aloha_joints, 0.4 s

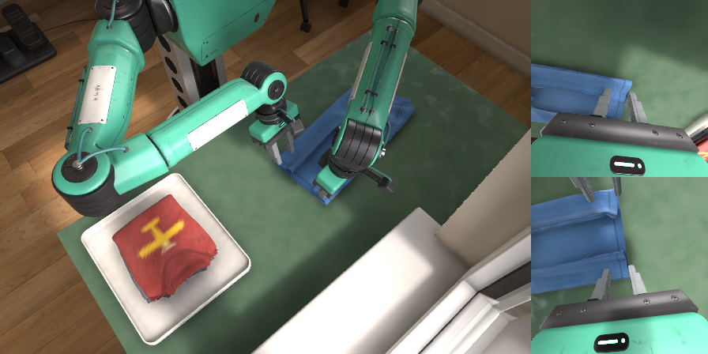R joints 90 45 -91 132 -106 87 84, 467 -150 42, 27 2 -96, 5 -100 -1, 33. L joints 101 -7 -108 61 118 -82 -114, 604 -141 43, -17 -1 -99, 5 -100 1, 33. Torso joints 469. Base. Camera 834 -524 846, -38 32 -87, 69 72 -3
[1.761, -0.121, -1.888, 1.062, 2.063, -1.433, -1.998, 0.30, 1.573, 0.790, -1.587, 2.301, -1.851, 1.527, 1.472, 0.30, 0.469, 0.000, 0.000, 0.000]

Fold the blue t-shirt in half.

[1.760, -0.120, -1.889, 1.065, 2.061, -1.431, -1.997, 0.30, 1.571, 0.786, -1.588, 2.302, -1.854, 1.527, 1.477, 0.30, 0.469, 0.000, 0.000, 0.000]
